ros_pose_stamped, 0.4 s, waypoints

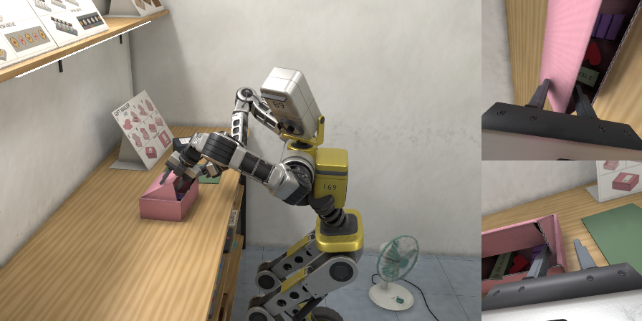R 473 -88 85, 90 -2 -44, -2 -100 0, 46. L 502 110 121, 57 0 -82, -82 2 -57, 46. Base. Camera -35 1635 863, 16 -91 -37, -98 -18 0
right_pose: {position: {x: 0.4733, y: -0.0880, z: 0.0851}, orientation: {x: 0.848, y: -0.007, z: 0.529, w: 0.005}}
right_gripper: {position: 0.0463}
left_pose: {position: {x: 0.5023, y: 0.1098, z: 0.1209}, orientation: {x: -0.668, y: 0.681, z: -0.210, w: 0.213}}
left_gripper: {position: 0.0456}
base: {forward: 0.0000, left: 0.0000, turn_left: 0.000}

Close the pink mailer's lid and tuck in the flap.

right_pose: {position: {x: 0.4304, y: -0.0865, z: 0.1104}, orientation: {x: 0.898, y: -0.007, z: 0.439, w: 0.005}}
left_pose: {position: {x: 0.5020, y: 0.1090, z: 0.1223}, orientation: {x: -0.671, y: 0.684, z: -0.203, w: 0.202}}
left_gripper: {position: 0.0445}
